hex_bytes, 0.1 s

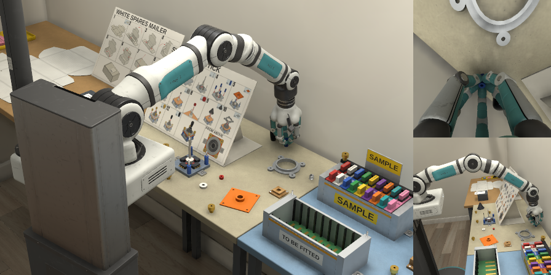R 278 1204 1978, 9 99 12, -65 -4 76, 10, tips 0 -13 147, 12 -4 147, 8 10 147, -7 10 147, -13 -4 147. Base. Camera 2034, 0 52 86, 100 0 0

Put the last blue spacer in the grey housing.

7FE7F97E9800800800FFF8008127F47EC8067F07F37F27F080D7EC7ED8168077F1800800800
